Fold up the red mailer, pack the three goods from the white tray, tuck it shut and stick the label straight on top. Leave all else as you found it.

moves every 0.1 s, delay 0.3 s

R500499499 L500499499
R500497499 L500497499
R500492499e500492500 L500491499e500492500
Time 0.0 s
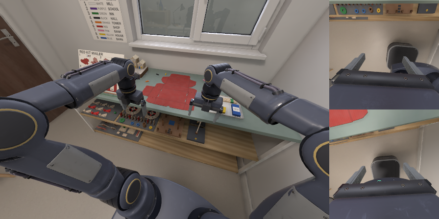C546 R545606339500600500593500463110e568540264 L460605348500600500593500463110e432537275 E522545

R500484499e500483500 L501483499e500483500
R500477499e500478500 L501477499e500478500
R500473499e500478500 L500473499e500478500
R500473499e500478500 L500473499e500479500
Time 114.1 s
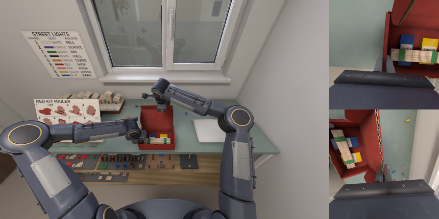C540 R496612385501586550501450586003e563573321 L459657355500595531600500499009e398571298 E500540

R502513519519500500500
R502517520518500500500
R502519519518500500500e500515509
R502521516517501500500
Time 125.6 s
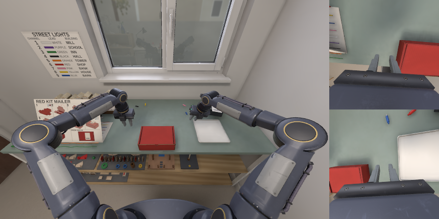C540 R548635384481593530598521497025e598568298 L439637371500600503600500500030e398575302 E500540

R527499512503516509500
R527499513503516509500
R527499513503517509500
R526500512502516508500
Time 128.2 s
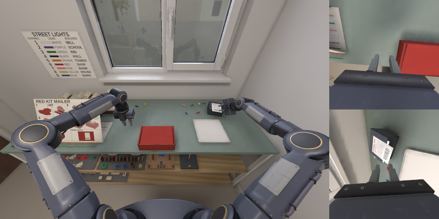C540 R605634413489570570510571430025e609578294 L439637371500600503600500500030e398575302 E500540

hold
R500506501508500501500
R500513502515500502500
R501517501519500503500
R500515501520500503500
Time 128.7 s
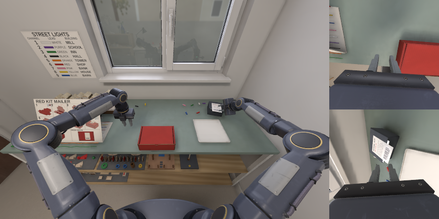C540 R605634413489570570510571430025e609578294 L439637371500600503600500500030e398575302 E500540

R500515501519500503500
R499515501519500503500
R499515501520500503500
R499513502519500503500
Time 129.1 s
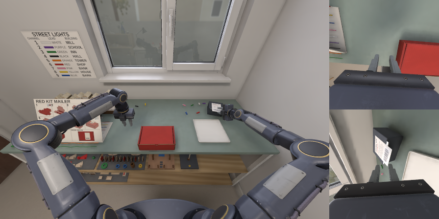C540 R605641414487550586507586450025e617586289 L439637371500600503600500500030e398575302 E500540

R502509508518500503500
R505503515515500502500
R507503516508501501500
R505501513
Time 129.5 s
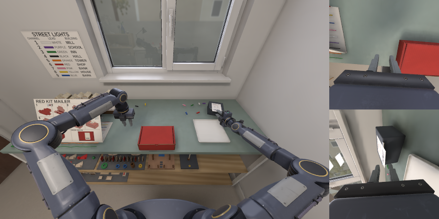C540 R604648415486524596503597476025e626612284 L439637371500600503600500500030e398575302 E500540

R501498507501500500500
Re496510503
hold
hold
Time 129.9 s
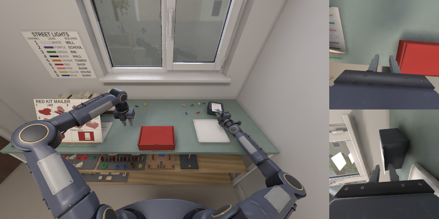C540 R607649420486511598501599490025e624637285 L439637371500600503600500500030e398575302 E500540

hold
R499499500500500500475
hold
hold
hold
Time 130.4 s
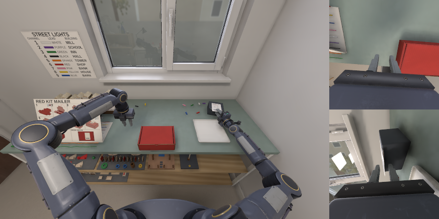C540 R607649422486510598501599490025e623639286 L439637371500600503600500500030e398575302 E500540

hold
hold
hold
hold
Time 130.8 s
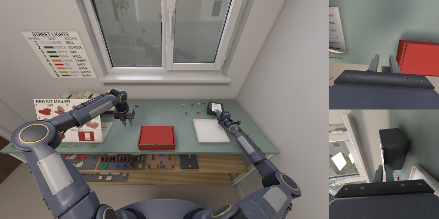C540 R607649422486510598501599490002e623639286 L439637371500600503600500500030e398575302 E500540

R500498499
R500494498
R500485498
R499476496
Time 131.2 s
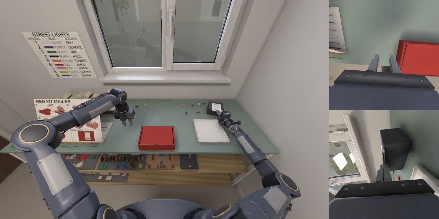C540 R607649422486509599501600491000e623640286 L439637371500600503600500500030e398575303 E500540

R498462490
R495456486
R478464488500498499500
R459480492500497500500
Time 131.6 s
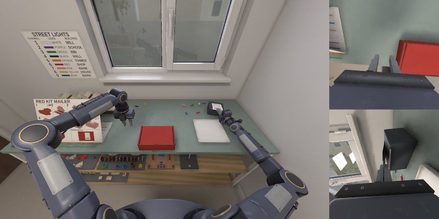C540 R607643421486510599501600490000e625631286 L439637371500600503600500500030e398575302 E500540

R451492489500497500500
R452496482500497500500
R457499472500497500500e489464500
R462500465500497500500
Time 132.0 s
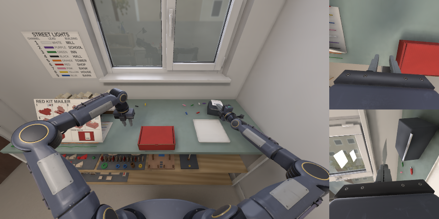C540 R598629417484510598502599490000e625606285 L439637371500600503600500500030e398575302 E500540

R462500461500496500500
R462501461500496500500
R460500461500497500500
R460500461500497500500
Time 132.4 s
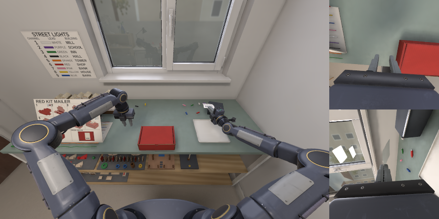C540 R579628406480510597502599490000e621589284 L439637371500600503600500500030e398575302 E500540

R461500462500496500500
R461500461500496500500 L503499499
R462500461500496500500 L517498500
R462500461500496500500 L532497501
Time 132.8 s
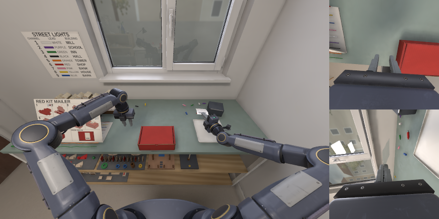C540 R563629390475510596502599490000e618580281 L439637371500600503600500500030e398575303 E500540

R462500462500497500500 L540497502
R461500463500497500500 L541497502e521503518
R456502471500497500500 L540497502e521504518
R451503479500496500500 L540496502e523503517
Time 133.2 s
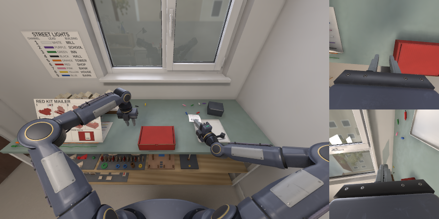C540 R546630373470511595503599490000e615575282 L446636371500600503600500500030e402575305 E500540

R447505486500496500500 L541496502e526503517
R448506490501497500500 L540496502e527503516
R448507490500497500500 L540496502e528503515
R448509488500496499500 L540497502e529504514
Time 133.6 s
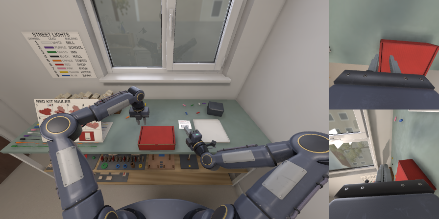C540 R528631360466511593503599490000e609577294 L464635373500600503600500500030e411576313 E500540

R449510486500496500500 L539497502501499500500e530505513
R452510486500497500500 L537497501
R470506491 L524497500
R490501496
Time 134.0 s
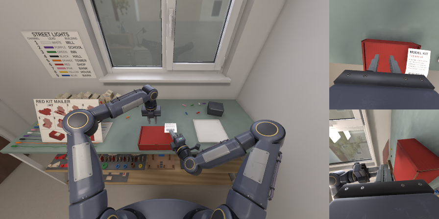C540 R505634356461510591504599490000e593587315 L481634374500600503600500500030e423577319 E500540

hold
R500499499 L500500499
hold
hold
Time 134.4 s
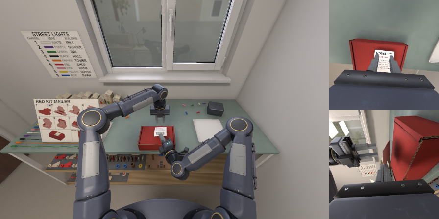C540 R492637352459511591505599491000e579593325 L492633374500600504600500501030e432577322 E500540

hold
R501499500
hold
hold
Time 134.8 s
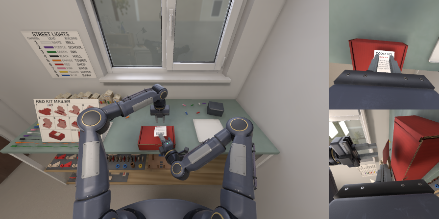C540 R492637352459511590504599490000e579593325 L492633374500600504600500501030e432577322 E500540

hold
R497508499 L499506495
R496517499 L500514491
R497518499 L500519493
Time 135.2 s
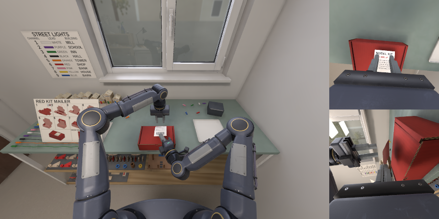C540 R492637352459511590504599490000e580593325 L492633374500600504600500501030e432577322 E500540

R499514498 L500521497
R500511499 L499522499
R500508499 L500520499e497512506
R500504499 L500517499
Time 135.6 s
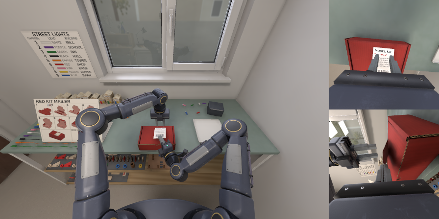C540 R491643352459510590504599491000e577598327 L492639372500600504600500501030e430578322 E500540

L500514499
L499509499
L500506499
L500504499
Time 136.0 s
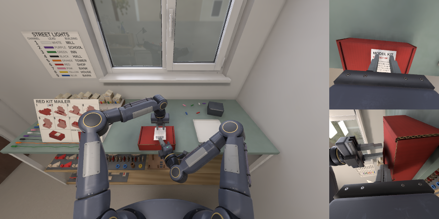C540 R491646352459510590504599491000e577602329 L492648372500600504600500501030e429583324 E500540

hold
hold
R500499499500499500510
R500499499500499500508
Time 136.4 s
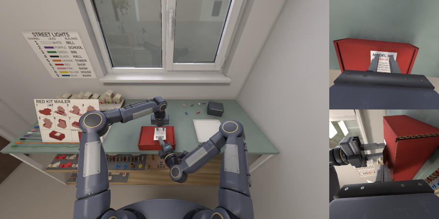C540 R491646352459510590504599490000e577602329 L492650372500600504600500501030e428584325 E500540

hold
hold
hold
hold
R500500496
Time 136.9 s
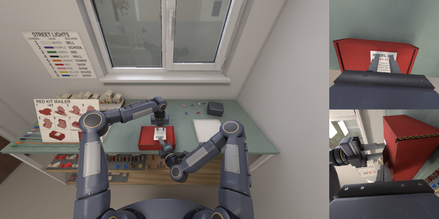C540 R491646352458510590504599490000e577602328 L492650372500600504600500501030e428584325 E500540

R500500491
R500498485 L500499498
R500497482 L500493495
R508492488498501499500 L500490486
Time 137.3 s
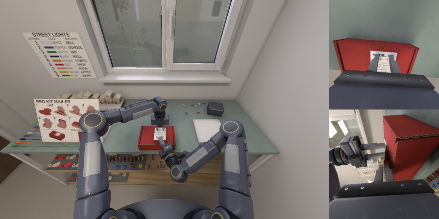C540 R491646352458510590504599490007e577602329 L492650372500600504600500501030e429584325 E500540

R524483500495501497500 L500492476
R536481512492500496500 L500500476
R540486519491500496500 L501506486
R542491521491500496500 L500509495e498507503
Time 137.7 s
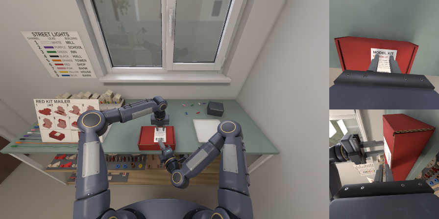C540 R491646346458511590504599490007e576602329 L492649371500600504600500501030e428581323 E500540

R544494518491500496500 L499507499
R546495513491500496500e529462437 L500500497
R547497509490500496500e520466437 L500492495
R547498506490499495500e511469441 L500490486
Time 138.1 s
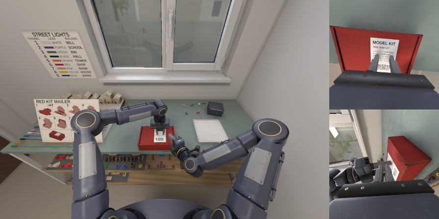C540 R509639353460525588511597477007e597580309 L492650363500600504600500501030e425580322 E500540

R548498506491500495500e504473447 L500493472
R537499504493500497500e500483464 L499501471
R517499501e499492484 L499507482
R503499500e500498498 L500509494
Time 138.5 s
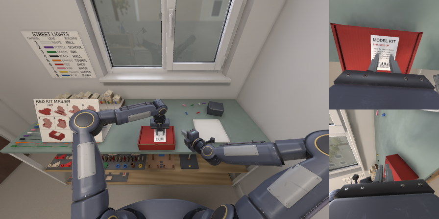C540 R527637358462538584516592465007e606564282 L492648362500600504600500501030e424579321 E500540

Re500500501 L500507498
L500503499
hold
hold
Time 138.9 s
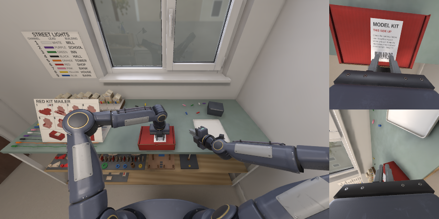C540 R539637360463547580519588458007e606560272 L492650353500600504600500501030e422577319 E500540

hold
hold
R499499499
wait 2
R499500499
hold
R500499499500500500534 L500500499500500500510
R500499499 L500492499
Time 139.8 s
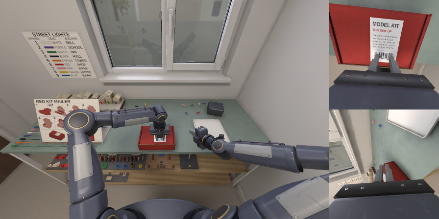C540 R539637360463546580519589458007e606560272 L492651353500600504600500501030e422577319 E500540

L497481499
L483471499502500500500
L467468498503500500500
L457472497503500500500e468484471
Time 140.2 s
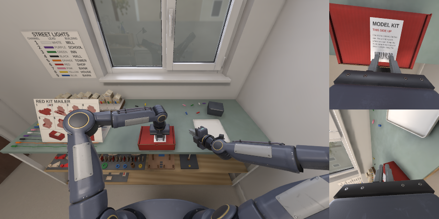C540 R539637360463547580519589458007e606560272 L492650352500600504600500501030e422577319 E500540

L453478496503500500500e466487468
L450486496504500500500e467488465
L448490496504500500500e469489462
L449493496503500500500e473491462
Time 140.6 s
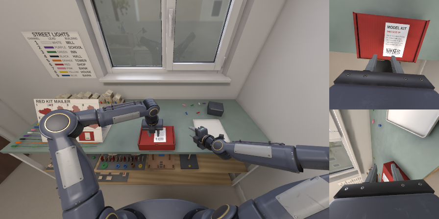C540 R539637360463546580519589458041e606560272 L480637352500600507600500501040e413569309 E500540

L449494495503500500500e477491461
L448493495504500501500e480491459
L452493496504500501500e484493462
L470496497
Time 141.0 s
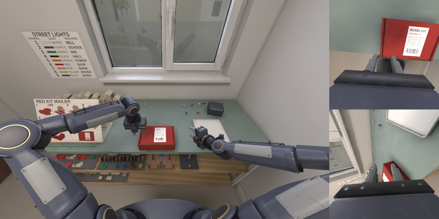C540 R539637360463546580519589458041e606560272 L458633351500599513600499501040e399564293 E500540

hold
hold
L500499499
hold
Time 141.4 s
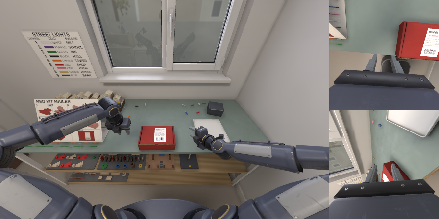C540 R539637360463546580519589458041e606560273 L440630349500598517600500501040e393561278 E500540

hold
hold
hold
hold
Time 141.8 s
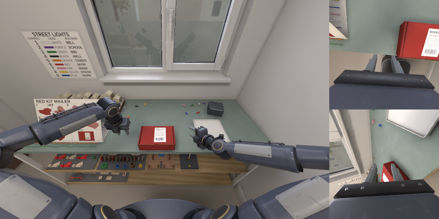C540 R539637360463547580519589458041e606560272 L439630349500598517600500501040e392561278 E500540

hold
hold
hold
hold
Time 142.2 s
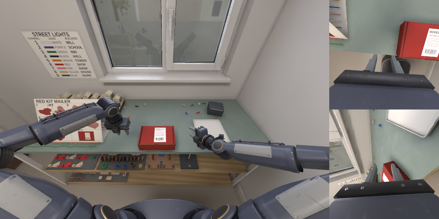C540 R539637360463547580519589458041e606560272 L439630349500598517600500501040e393561278 E500540

hold
hold
hold
hold
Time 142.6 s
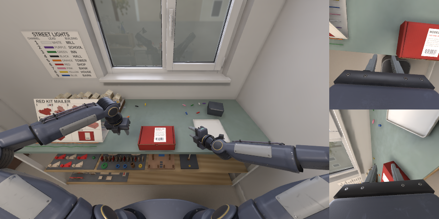C540 R539637360463547580519589458041e606560272 L439630349500598517600500501040e393561278 E500540

done
